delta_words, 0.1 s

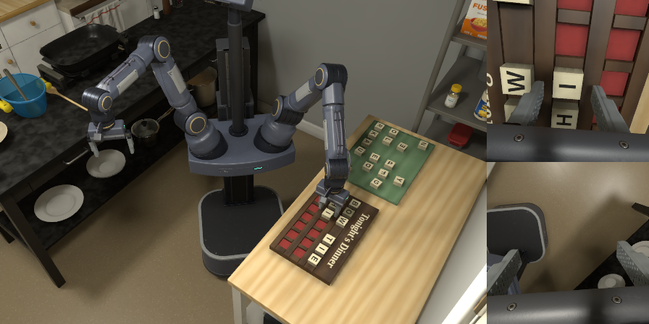R -465 1039 1061, 0 100 0, -99 0 -12, 110. L 296 1282 985, 0 100 0, -80 0 60, 54. Base. Camera 1338, -1 72 69, 100 2 0

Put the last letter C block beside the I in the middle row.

R right 0 L right 17 up 22 away 41 ccw 1 B500500500
